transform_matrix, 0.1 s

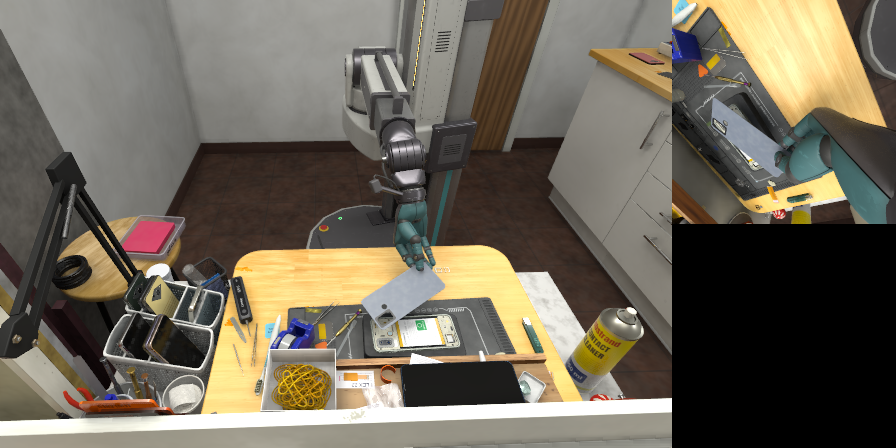R 194 724 113, -6 95 -31, 9 -30 -95, 0, tips 17 48 119, 22 61 123, 5 58 122, -13 63 119, -29 70 108. Camera 505 1200 683, -20 -74 -64, -96 27 0
matrix: 0.995 0.088 -0.055 0.194 0.080 -0.303 0.950 0.724 0.067 -0.949 -0.309 0.113; gripper: 0.000; thumb: 0.017 0.048 0.119; index: 0.022 0.061 0.123; middle: 0.005 0.058 0.122; ring: -0.013 0.063 0.119; little: -0.029 0.070 0.108

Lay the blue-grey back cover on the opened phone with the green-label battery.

matrix: 0.998 0.068 0.012 0.186 0.010 -0.310 0.951 0.749 0.068 -0.948 -0.310 0.100; thumb: 0.018 0.053 0.117; index: 0.021 0.058 0.123; middle: 0.005 0.056 0.121
